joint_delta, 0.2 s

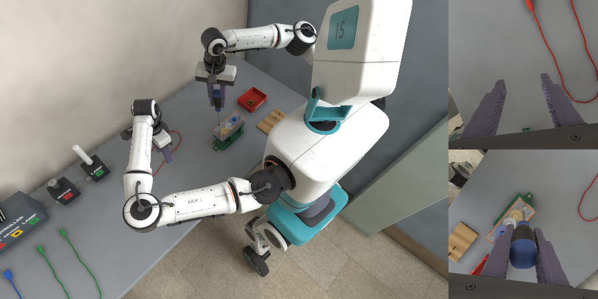R joints 116 -10 -86 62 -67 101 -54, 417 107 294, 0 -1 -100, 78 62 -1, 29. L joints 112 69 -101 105 -80 97 -51, 424 365 184, 0 0 -100, 100 6 0, 54. Torso joints 383. Base. Camera -110 484 1006, 42 -32 -85, -63 -78 -2

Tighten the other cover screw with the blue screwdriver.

R498490505489494503449471 B500500500
